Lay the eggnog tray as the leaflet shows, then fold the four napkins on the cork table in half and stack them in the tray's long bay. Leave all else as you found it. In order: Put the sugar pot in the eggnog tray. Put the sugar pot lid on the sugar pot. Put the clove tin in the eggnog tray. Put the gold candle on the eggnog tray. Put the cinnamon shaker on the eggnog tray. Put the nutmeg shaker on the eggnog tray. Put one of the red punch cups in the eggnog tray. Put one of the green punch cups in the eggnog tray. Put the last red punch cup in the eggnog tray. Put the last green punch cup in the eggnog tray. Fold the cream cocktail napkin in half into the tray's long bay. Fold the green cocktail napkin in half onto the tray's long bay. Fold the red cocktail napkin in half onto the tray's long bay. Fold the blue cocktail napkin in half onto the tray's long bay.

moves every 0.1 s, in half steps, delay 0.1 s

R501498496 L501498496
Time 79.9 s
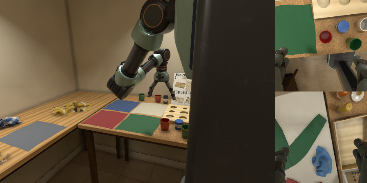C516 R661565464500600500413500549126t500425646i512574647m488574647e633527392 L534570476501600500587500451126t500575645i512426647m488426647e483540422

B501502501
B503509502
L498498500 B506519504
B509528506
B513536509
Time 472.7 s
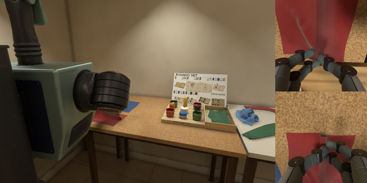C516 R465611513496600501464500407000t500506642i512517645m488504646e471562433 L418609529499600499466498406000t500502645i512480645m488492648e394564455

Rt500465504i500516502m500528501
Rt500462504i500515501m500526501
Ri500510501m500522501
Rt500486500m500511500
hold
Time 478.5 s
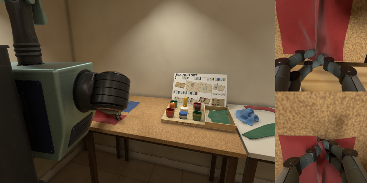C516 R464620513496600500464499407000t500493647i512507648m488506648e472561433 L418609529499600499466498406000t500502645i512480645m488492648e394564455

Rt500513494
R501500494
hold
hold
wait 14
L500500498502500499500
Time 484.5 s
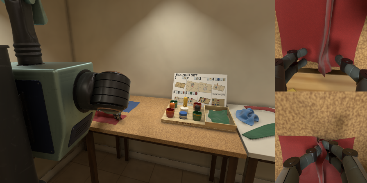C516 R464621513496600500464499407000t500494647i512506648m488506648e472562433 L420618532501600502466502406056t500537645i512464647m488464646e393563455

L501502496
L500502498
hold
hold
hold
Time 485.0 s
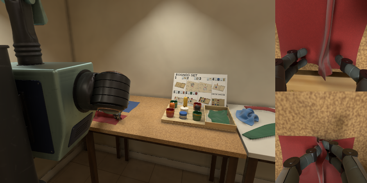C516 R464621513496600500464499407000t500494647i512506648m488506648e472562433 L420620533501600502466502406056t500537645i512464647m488464646e393563455

L500500494
L502502492
L504504493498500501500
L503502495
L501500494
L500502494
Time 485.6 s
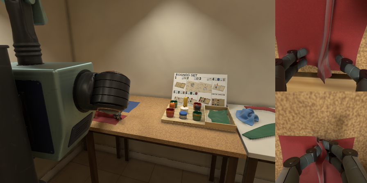C516 R464621513496600500464499407000t500494647i512506648m488506648e472562433 L421621532500600501466501406056t500537645i512464647m488464646e394562456

hold
L501500496
hold
hold
Li500510501m500509501
hold
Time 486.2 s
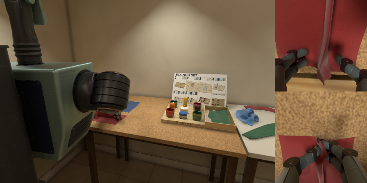C516 R464621513496600500464499407000t500494647i512506648m488506648e472562433 L421621532500600501466501406056t500537645i512464647m488464646e394563455

Lm500509501
Li500512499m500510500
Li500512499m500510500
Li500512498m500510499
Li500511498
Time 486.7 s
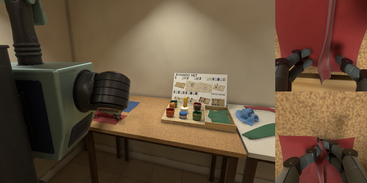C516 R464621513496600500464499407000t500494647i512506648m488506648e472562433 L421621532501600502466502406045t500537645i512473648m488477647e394563455

Li500508499
L498500493
hold
hold
hold
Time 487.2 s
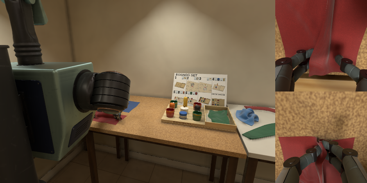C516 R464621513496600500464499407000t500494647i512506648m488506648e472562433 L421621532501600501466502406038t500537645i512481647m488483646e394563455

L499498496t500495500i500501499m500499500
Lt500488500
L500496494
L499494496t500488500
L499494498t500498499i500502499m500503499
Lt500491497i500510497m500511497
L499496496t500497500i500500501m500499500
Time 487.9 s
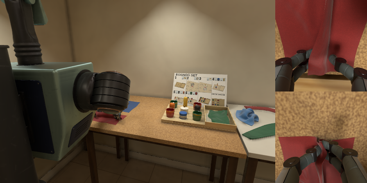C516 R464621513496600500464499407000t500494647i512506648m488506648e472562433 L421621531500600501466501406024t500524645i512482646m488483646e394563455

hold
Lt500499502
Lt500497499i500503499m500504499
Lt500499501i500499500m500499501
hold
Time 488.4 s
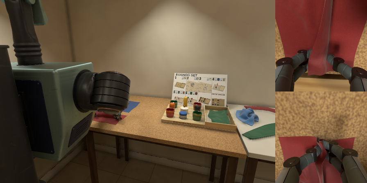C516 R464621513496600500464499407000t500494647i512506648m488506648e472562433 L421621531500600501466501406019t500520645i512483647m488483646e394564455

hold
Li500498500m500498500
Lt500496500i500503500m500504500
Lt500494500i500505500m500506500
Lt500494499
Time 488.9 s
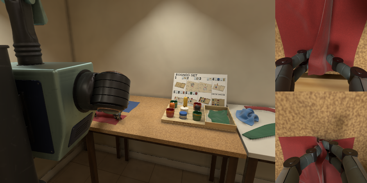C516 R464621513496600500464499407000t500494647i512506648m488506648e472562433 L421621531500600501466501406017t500518646i512484646m488484647e394564455

Lt500494500i500505500m500506500
Lt500494500i500505500m500506500
Lt500495500i500505500m500506500
Lt500494500i500505500m500506500
Lt500494500i500505500m500506500
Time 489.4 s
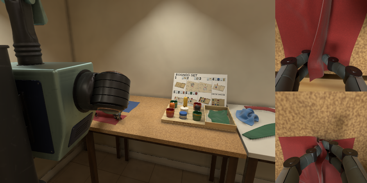C516 R464621513496600500464499407000t500494647i512506648m488506648e472562433 L421621531500600501466501406001t500509646i512491647m488492647e394564455

Lt500494500i500505500m500506500
Lt500493499i500506500m500506499
Lt500497498i500507499
Lt500494497i500504498
Lt500490496i500506497m500509496
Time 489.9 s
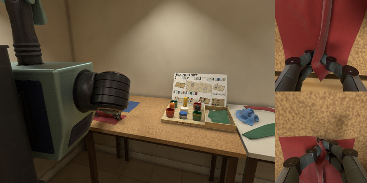C516 R464621513496600500464499407000t500494647i512506648m488506648e472562433 L421621531500600501466501406000t500508647i512495648m488495648e394564455

Lt500486494i500508496m500511495
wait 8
R499496496 L499494498
R499486496e503478505 L499484498e499478504
R499470496e503460505 L499468496e499462504
R501454496e503448505 L499454496e499448504
R501444494e503448503 L500446494e499446504
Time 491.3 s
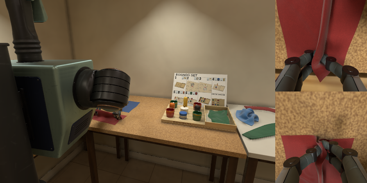C516 R464618513496600500464498407000t500494647i512506648m488506648e472558433 L421617532500600501466501406000t500507647i512494648m488495648e394560455

R501440494e503446505 L501442496e501446504
R501448496e503446505 L501448496e501446504
R501452496e503448505 L499452496e499448504
R501452496e503446505 L499452496e499448504
R499454496e503448505 L499452496e499448504
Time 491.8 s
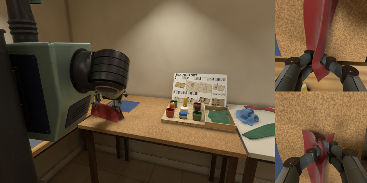C516 R464603513496600500464499407000t500494647i512506648m488506648e472546433 L421603531500600501466501406000t500507647i512494648m488495648e394548455

R499458496e503448505 L499458496e499448506
R501468496e505452505 L499470496e499450506
L499486496
hold
hold
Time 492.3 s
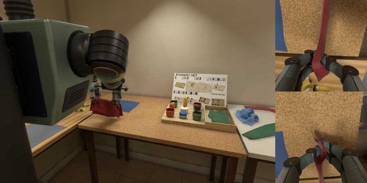C516 R464595513496600500464499407000t500494647i512506648m488506648e472536433 L421595531500600501466501406000t500507647i512494648m488495648e394537455

hold
hold
hold
hold
hold
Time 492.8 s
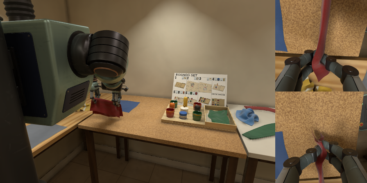C516 R464595513496600500464499407000t500494647i512506648m488506648e472536433 L421595531500600501466501406000t500507647i512494648m488495648e394538455

hold
hold
hold
hold
hold
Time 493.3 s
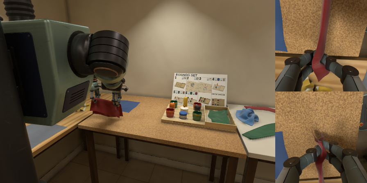C516 R464595513496600500464499407000t500494647i512506648m488506648e472536433 L421595531500600501466501406000t500507647i512494648m488495648e394538455

hold
hold
hold
hold
R500496494 L499498496500502500500
R498496491498502501500
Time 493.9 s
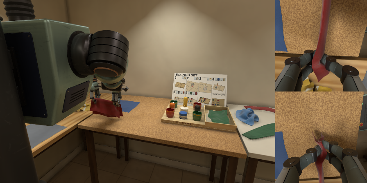C516 R464595513496600500464499407000t500494647i512506648m488506648e472536433 L421595531500600501466501406000t500507647i512494648m488495648e394538455

R495498488495504503500 L497496495500504500500
R495496488495504503500 L495496495498506500500
R493496486495506505500 L496496493498506500500
R492496484493508504500 L496496493498508501500
R491496479490508506500 L496496493498510501500
